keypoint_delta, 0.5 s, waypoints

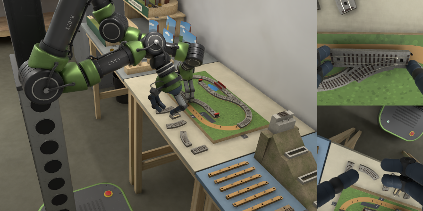R 53 616 885, 0 100 0, -82 0 57, 28, tips 0 -23 129, 12 22 131, -12 22 131. L 145 764 1257, 0 100 0, -36 0 93, 105, tips 0 61 146, 12 -62 147, -12 -60 146. Base. Camera 1663, 2 55 83, 100 -4 0

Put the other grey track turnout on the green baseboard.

R500500500496500503503500498t500501500i500500500m500500500 L499511501505499485496499513t500494501i500504501m500504501 B500500500
